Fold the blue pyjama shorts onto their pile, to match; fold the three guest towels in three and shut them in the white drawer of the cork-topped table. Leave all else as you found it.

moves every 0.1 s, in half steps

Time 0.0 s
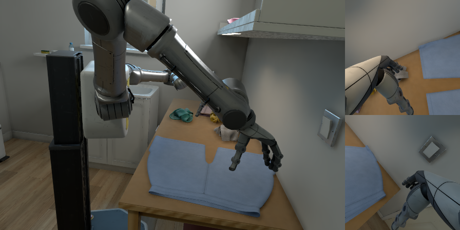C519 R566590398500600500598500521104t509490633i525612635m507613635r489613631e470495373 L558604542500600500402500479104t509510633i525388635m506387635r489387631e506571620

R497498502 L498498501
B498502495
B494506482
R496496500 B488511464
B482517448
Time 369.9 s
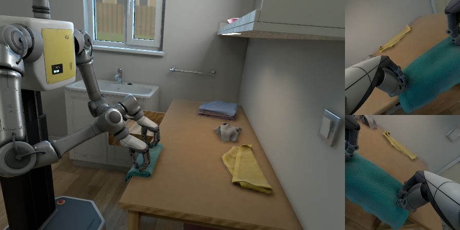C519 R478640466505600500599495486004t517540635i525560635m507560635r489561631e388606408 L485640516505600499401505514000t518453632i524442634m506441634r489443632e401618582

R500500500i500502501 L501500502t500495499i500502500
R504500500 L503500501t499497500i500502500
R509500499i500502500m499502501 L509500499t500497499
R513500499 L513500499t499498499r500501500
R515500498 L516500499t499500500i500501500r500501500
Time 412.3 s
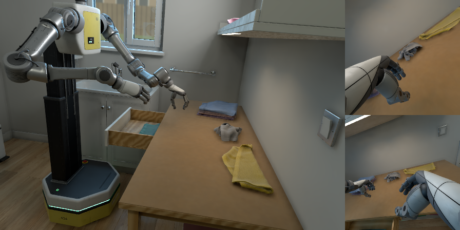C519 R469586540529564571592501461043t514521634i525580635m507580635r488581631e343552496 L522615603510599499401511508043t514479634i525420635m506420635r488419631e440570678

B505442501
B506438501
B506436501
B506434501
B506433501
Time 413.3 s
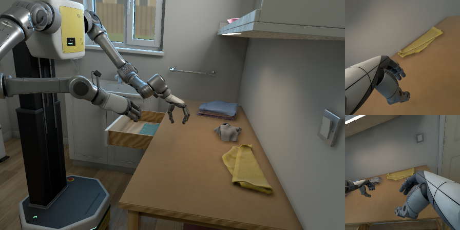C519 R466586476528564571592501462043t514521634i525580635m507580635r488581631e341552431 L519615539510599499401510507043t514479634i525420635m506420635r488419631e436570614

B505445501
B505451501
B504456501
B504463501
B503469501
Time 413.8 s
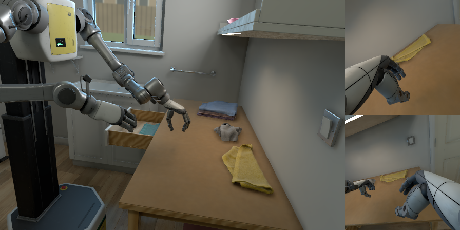C519 R465586452528564571593501462043t514521634i525580635m507580635r488581631e340552407 L518615515510599499401510507043t514479634i525420635m506420635r488419631e435570590

B502477500
B501484500
B501491500
B503495500
B509494500
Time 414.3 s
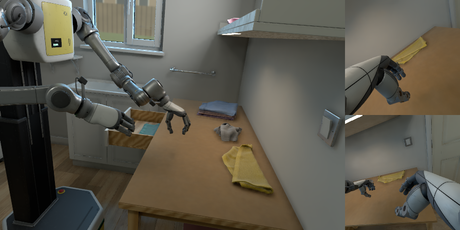C519 R465586444528564571593501462043t514521634i525580635m507580635r488581631e340552399 L518615508511599499401511507043t514479634i525420635m506420635r488419631e435570583

B519489500
B530482500
B539477500
B546472500
B551469500
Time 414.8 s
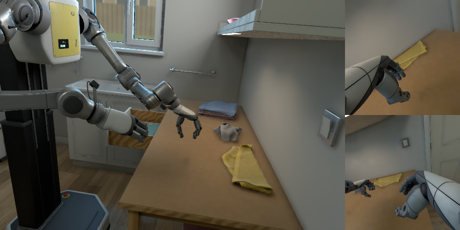C519 R479586433528564571593501462043t514521634i525580635m507580635r488581631e355552388 L532616496510599499401510507043t514479634i525420635m506420635r488419631e449570570

B555467500
B557466501
B556466500
B554467500
B550469500
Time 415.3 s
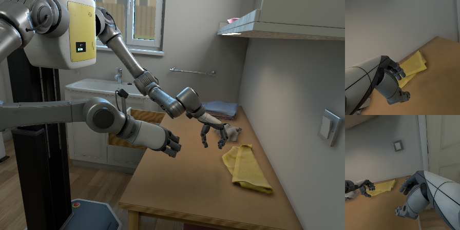C519 R505586412528564571593501462043t514521634i525580635m507580635r488581631e380552367 L558616476510599499401510507043t514479634i525420635m506420635r488419631e475570550

B545472500
B537477500
B528483500
B519489500
hold
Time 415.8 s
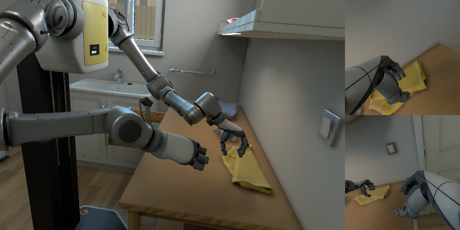C519 R521586399528564571593501463043t514521634i525580635m507580635r488581631e396552354 L574616462510599499401510507043t514479634i525420635m506420635r488419631e490570538

hold
hold
hold
hold
hold
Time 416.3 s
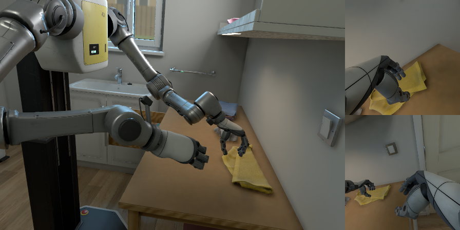C519 R521586399528564571593501462043t514521634i525580635m507580635r488581631e396552353 L574615463511599499401511507043t514479634i525420635m506420635r488419631e491570537

hold
hold
hold
hold
hold
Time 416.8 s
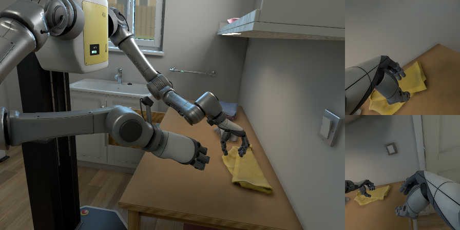C519 R521586399528564571593501462043t514521634i525580635m507580635r488581631e396552353 L574615463511599499401511507043t514479634i525420635m506420635r488419631e491570537

L503506498
L507514493
L512526490500502500500
L516532488
L516538488
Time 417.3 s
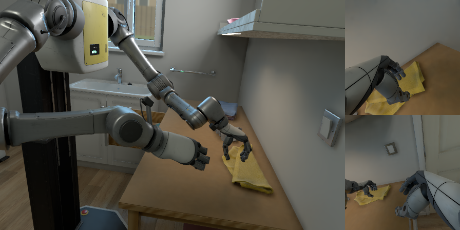C519 R521586399528564571593501462043t514521634i525580635m507580635r488581631e396552353 L577620460510599499401510508043t514479634i525420635m506420635r488419631e491568533

L516538488
L514540492500502500500
L510540494
L507542496
L507540496e505482466
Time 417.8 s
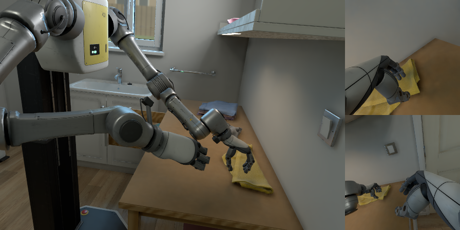C519 R521586399528564571593501462043t514521634i525580635m507580635r488581631e396552353 L580632457510600499401510509043t514479634i525420635m506420635r488419631e491566524

L504534500499500498500e507482474
L503524501e506486480
L501512502
hold
hold
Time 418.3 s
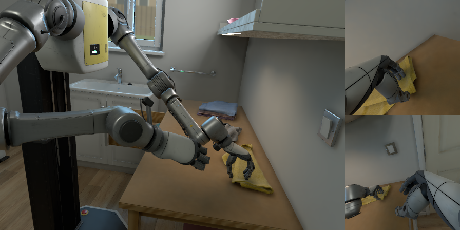C519 R521586399528564571593501462043t514521634i525580635m507580635r488581631e396552353 L582637457510599499401510509043t514479634i525420635m506420635r488419631e492564521

hold
hold
hold
L496496505
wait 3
L499498503
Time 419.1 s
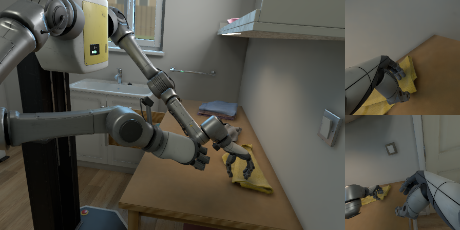C519 R521586399528564571593501462043t514521634i525580635m507580635r488581631e396552353 L582637457510599499401510509043t514479634i525420635m506420635r488419631e492564522

L498504501
L498508501
L497510502
L497506502
L497506502
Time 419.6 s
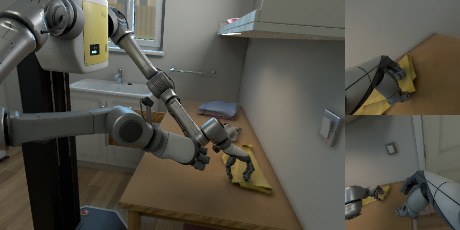C519 R521586399528564571593501462043t514521634i525580635m507580635r488581631e396552353 L582640457510599499401510509043t514479634i525420635m506420635r488419631e492563520

L497506502
hold
hold
hold
Lt501496500i500503500m500504500r500504500
L498500504t501495500i500504500m500505500r500505500
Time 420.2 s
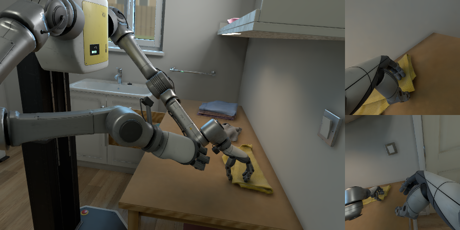C519 R521586399528564571593501462043t514521634i525580635m507580635r488581631e396552353 L582641457510599499401510509042t514478634i525420635m506420636r488420631e491563519

L498502504t501495500i500505500m500505500r500505500
Lt501496500i500505500m500506500r500505500
L497500502t501497500i500505500m500506500r500505500
L497502502t501497500i500505500m500506499r500505500
Lt501497500i500506500m500507499r500505500
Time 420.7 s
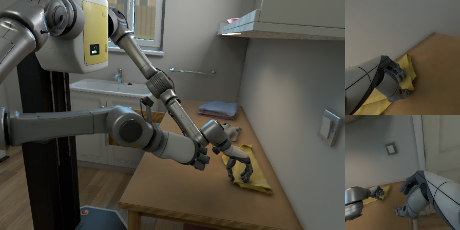C519 R521586399528564571593501462043t514521634i525580635m507580635r488581631e396552353 L582641457511599499401511509030t515471634i525424636m506427636r489429631e491563518

Lt501497500i500506499r500505500
Lt501496500i500504499m500506499r500505500
L495504503i500501499m500506499r500505500
Lt501497500m500506500r500505500
Lt501496500m500501499r500505500
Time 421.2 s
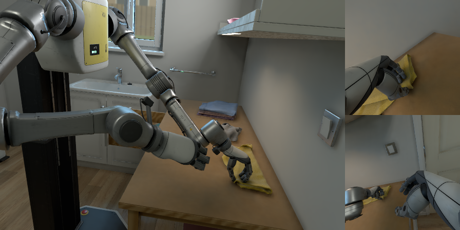C519 R521586399528564571593501462043t514521634i525580635m507580635r488581631e396552353 L582641457511599499401511509022t516467634i525427635m507432636r489437632e491563517

Li500499500r500506500
Lt501496500m500501499r500506500
Lt501496501i500499501m500501500r500506500
Lt501496500i500498501r500507499
Lt501494500m500501500
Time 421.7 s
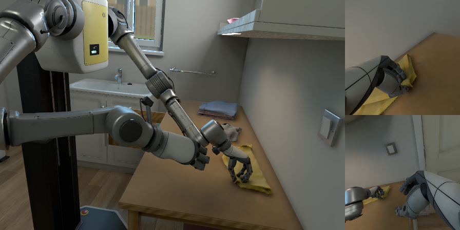C519 R521586399528564571593501462043t514521634i525580635m507580635r488581631e396552353 L582641457511599499401511509018t516463635i525426635m506430636r488445632e491563517

Lt501493499
hold
Lt501494499
L497504502t501494500
hold
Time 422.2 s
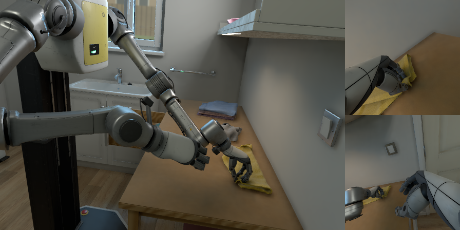C519 R521586399528564571593501462043t514521634i525580635m507580635r488581631e396552353 L582641457511599499401511509014t517458635i525426635m506430636r488447631e491563517

Lt501493499
L497502502t501490497i500504500m500503499r500487500
Lt503477491i499511497m500507497
Lt504467484i498518495m500511496
Lt504469483i498519494m500511496
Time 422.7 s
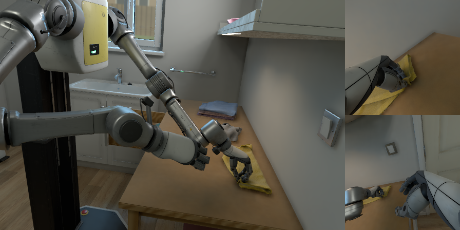C519 R521586399528564571593501462043t514521634i525580635m507580635r488581631e396552353 L582641457511599499401511509003t519449633i524429635m507431635r489437631e491563517

Lt503472484
Lt503473485
Lt503473485
Lt503473485
Lt503473485
Lt503473485
Lt503473485
Lt503473485
Lt503473485
L495504503t503473485
Lt503473485
Lt503473485
L495502503t503473485
Lt503473485
Lt503473485
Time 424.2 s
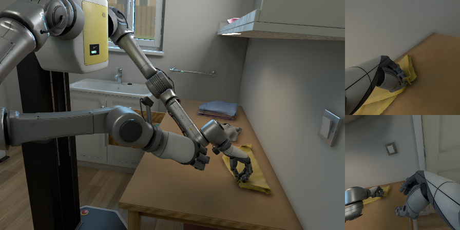C519 R521586399528564571593501462043t514521634i525580635m507580635r488581631e396552353 L582641457511599499401511509002t519448633i524429635m507430635r488435631e491563517

Lt503473485i499516495
Lt503473485
Lt503473485
L497494502500500500500t503473485
L495490503t503473485
L495482503t503473485e512496516
L496472505499500503500t503473485e518494524
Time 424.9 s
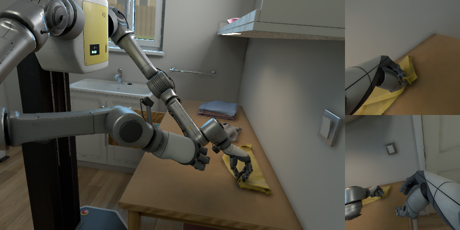C519 R521586399528564571593501462043t514521634i525580635m507580635r488581631e396552353 L582639457511599499401511509001t519447633i525429635m507431635r488435631e492563520

L496464505t503473485e516494525
L496462505498500501500t503473485e512498523
L494462506496500500500t503473485
L494462506493500500500t503473485
L494462509491500501500t503473485
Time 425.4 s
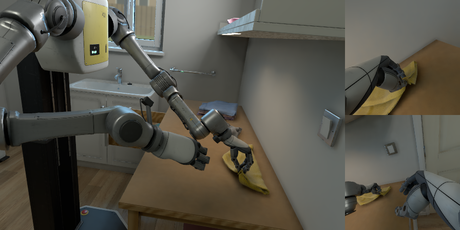C519 R521586399528564571593501462043t514521634i525580635m507580635r488581631e396552353 L581630457511599496401511508001t519447633i525429635m507431635r488434631e495564529

L491464508488500500500t503473485
L491464513488500500500t503473485m499511496
L490464511490502499500t503473485
L490464514490502499500t503473485
L488464515488500500500t503473485
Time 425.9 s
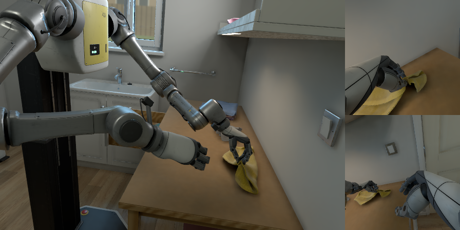C519 R521586399528564571593501462043t514521634i525580635m507580635r488581631e396552353 L579621460511598486401512508001t519447633i525429635m507431635r488434631e495566539

L485466514488500500500t503473485
L486466516488500500500t503473485e501502535
L487470513491502501500t503473485
L490476514493502500500t503473485
L491484508t503474485
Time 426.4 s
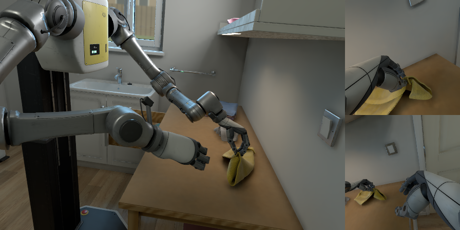C519 R521586399528564571593501462043t514521634i525580635m507580635r488581631e396552353 L576614462511597478401513507001t519447632i525429635m506431635r488434631e494568548

L496492505497500499500t503474485
L498496501t503474485
Lt503474485
Lt503474485
Lt503474485
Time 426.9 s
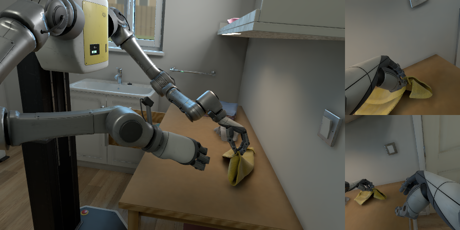C519 R521586399528564571593501462043t514521634i525580635m507580635r488581631e396552353 L576614462511597478401513507000t519447632i525429635m506431635r488434631e494568549

Lt503474485
Lt503474485
Lt503474485
Lt503474485
Lt503474485
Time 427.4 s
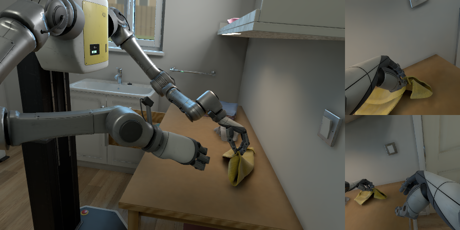C519 R521586399528564571593501462043t514521634i525580635m507580635r488581631e396552353 L576614462511597478401513507000t519447632i525429635m506431635r488434631e494568549

Lt503474485
Lt503474485
Lt503474485
Lt503474485
Lt503474485
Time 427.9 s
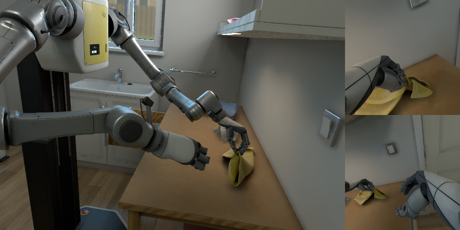C519 R521586399528564571593501462043t514521634i525580635m507580635r488581631e396552353 L576614462511597478401513507000t519447632i525429635m506431635r488434631e494568549

Lt503474485
Lt503474485
L495490508498500501500t503474485
L492480517496500500500t503474485
L486466530490500499500t503474485
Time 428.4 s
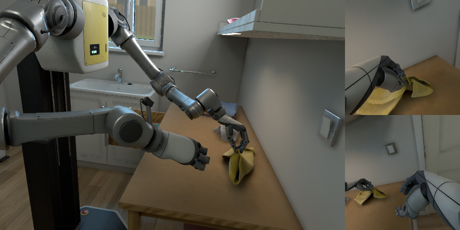C519 R521586399528564571593501462043t514521634i525580635m507580635r488581631e396552353 L575611464511596476401513507000t519447632i525429635m506431635r488434631e494568551

L481458541487502499500t503474485
L478450544486502500500t503474485
L478448544486502500500t503474485
L476448541486502500500t503474485e491500557
L475448539486502500500t503474485e490498556
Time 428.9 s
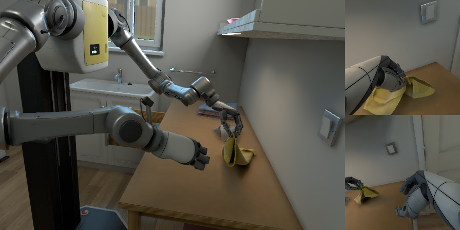C519 R521586399528564571593501462043t514521634i525580635m507580635r488581631e396552353 L570599474511593464401515507000t519447632i525429635m506431635r488434631e490570566

L474446538486502500500t503474485e489496550
L473448536486500500500t503474485e486498546
L472448534486500500500t503474485
L471448532485500502500t503474485
L470446531486502504500t503474485
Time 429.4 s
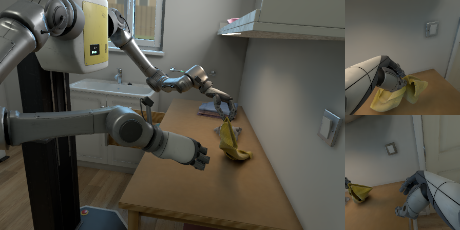C519 R521586399528564571593501462043t514521634i525580635m507580635r488581631e396552353 L563585482511587452401515505000t519446632i525429635m506431635r488434631e486570578

L470446528488502503500t503474485
L468446527487500501500t503474485
L468444527487500501500t503474485
L470452524488500503500t503474485
L478464518491500501500t503474485e496490524
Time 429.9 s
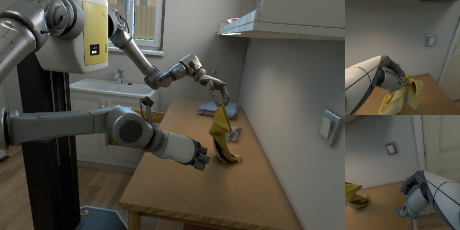C519 R521586399528564571593501462043t514521634i525580635m507580635r488581631e396552353 L556572487509582443401514504000t519446632i525429635m506432635r488434631e482570587

L486478511494500501500t503474485e500492514
Lt503474485
Lt503474485
Lt503474485
Lt503474485
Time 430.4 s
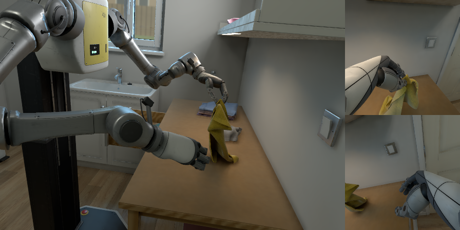C519 R521586399528564571593501462043t514521634i525580635m507580635r488581631e396552353 L555570488509581442401513503000t519446632i525429635m506432635r488434631e482569589

Lt503474485
Lt503474485
Lt503474485 B497501500
Lt503474485 B486503500
Lt503474485 B472506500
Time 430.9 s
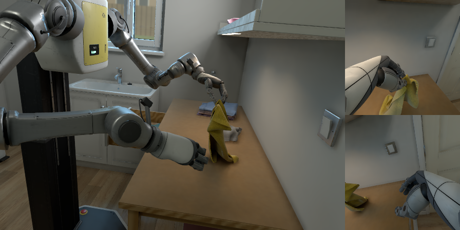C519 R519587400528564571593502462043t514521634i525580635m507580635r488581631e394552354 L553571489508581442401513503000t519446632i525429635m506432635r488434631e480569589

Lt503474485 B457508500
Lt503474485 B447511499
Lt503474485 B440512499
Lt503474485 B438513499
Lt503474485 B441512500
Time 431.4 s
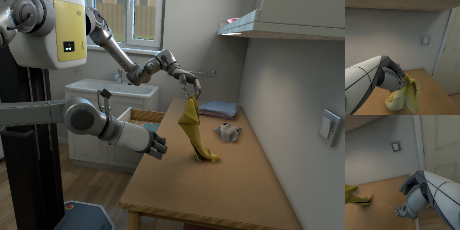C519 R490586410528564571593501462043t514521634i525580635m507580635r488581631e368552363 L523570499509581442401514504000t519446632i525429635m506432635r488434631e454569598

Lt503474485 B448511500
Lt503474485 B459508500
Lt503474485 B473505500
Lt503474485 B488502500
Lt503474485
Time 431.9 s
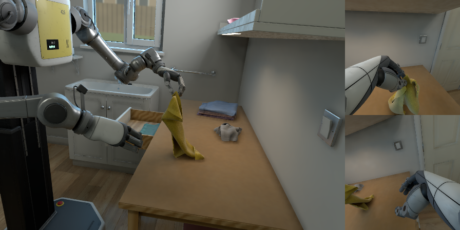C519 R475585415529564571593501462043t514521634i525580635m507580635r488581631e351552369 L509570504509581441401514504000t519446632i525429635m506432635r488434631e437569604

Lt503474485
Lt503474485
Lt503474485
Lt503474485
Lt503474485
